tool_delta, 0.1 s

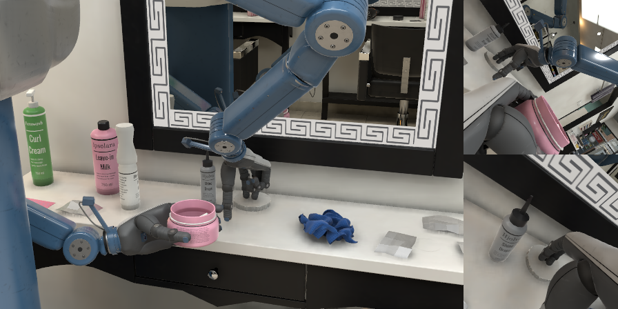R 14 711 1504, 0 100 1, 44 0 90, 125, tips 22 -6 176, 34 139 178, 9 141 177, -14 57 94, -30 55 85. L -82 627 1215, 86 -14 -49, -49 0 -87, 110, tips 21 -2 178, 30 -142 179, 6 -125 178, -18 -132 172, -39 -129 154. Camera 746, 0 35 94, 100 1 0

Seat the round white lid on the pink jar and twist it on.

R497486502501500500499t500500500m500498501r500500499l500500500 L500500500500500500485t501480502i499512503m500507499r500500500l499495498
